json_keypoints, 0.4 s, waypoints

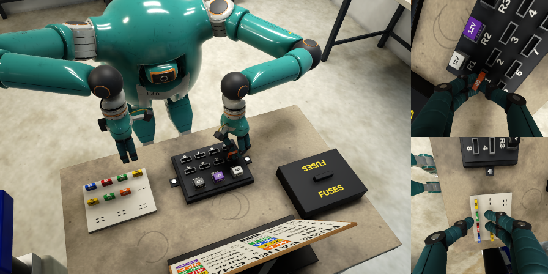R 442 -178 145, 8 0 -100, 100 -3 8, 18, tips 0 -18 145, 12 17 146, -12 17 147. L 492 121 66, 19 1 -98, -88 -44 -18, 0, tips 0 6 143, 12 -10 147, -12 -7 145. Base. Camera 948 -156 814, -57 23 -79, 35 94 1
{"right": {"points": [432.7, -178.2, 264.5, 423.3, -177.2, 143.3, 461.6, -178.4, 146.5], "thumb": [0.0, -18.5, 145.2], "index": [11.5, 16.9, 146.2], "middle": [-11.5, 17.2, 146.5]}, "left": {"points": [469.2, 120.8, 183.3, 483.6, 117.0, 63.8, 501.2, 125.8, 67.3], "thumb": [0.0, 6.1, 143.3], "index": [11.5, -9.9, 146.9], "middle": [-11.5, -7.3, 145.2]}, "base": [0.0, 0.0, 0.000]}

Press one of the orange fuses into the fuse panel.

{"right": {"points": [432.7, -178.2, 264.5, 423.1, -177.2, 143.3, 461.9, -178.4, 146.5], "thumb": [0.0, -18.3, 145.1], "index": [11.5, 17.3, 146.3], "middle": [-11.5, 18.3, 146.7]}, "left": {"points": [469.1, 120.5, 179.7, 483.5, 116.7, 60.2, 501.1, 125.5, 63.7], "thumb": [0.0, -14.1, 132.0], "index": [11.5, 10.1, 136.8], "middle": [-11.5, 12.3, 134.3]}, "base": [0.2, -0.5, 0.000]}
